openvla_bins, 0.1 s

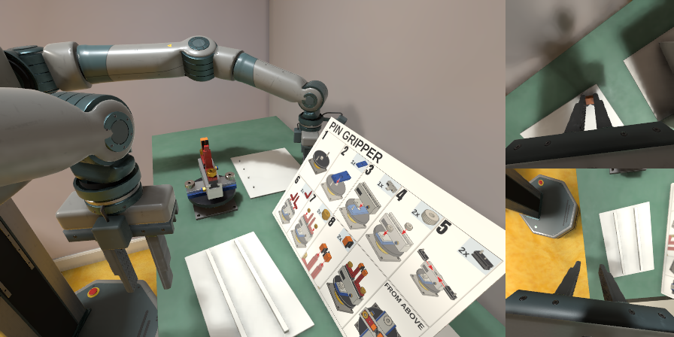R -163 174 422, 3 84 55, 100 -7 5, 44. L 171 20 870, 3 84 55, -13 55 -83, 18. Base. Camera 519, -3 -84 -55

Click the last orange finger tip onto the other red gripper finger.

128 128 128 128 128 128 89 129 128 128 128 128 128 0 128 128 128
